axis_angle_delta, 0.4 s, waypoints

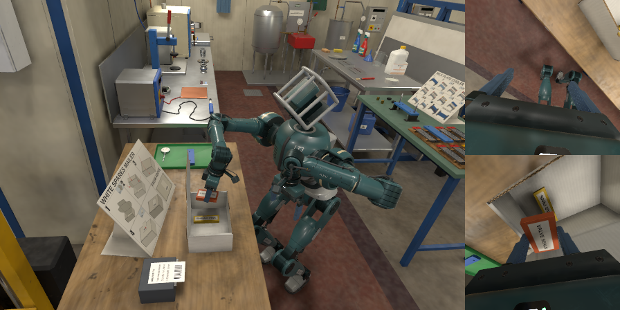R 535 -26 937, 17 -17 -97, 69 73 0, 55. L 369 241 994, 0 0 -100, 0 -100 0, 110. Base. Camera 1006 744 1721, -51 -67 -55, -81 58 5

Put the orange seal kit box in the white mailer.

right position: 5.2 7.4 -3.3; rotation: 0.01 -0.05 1.00 12.7; gripper: 5.2
left position: 0.0 0.0 0.0; rotation: -0.97 0.26 -0.02 0.1
base: 0.0 0.0 0.0
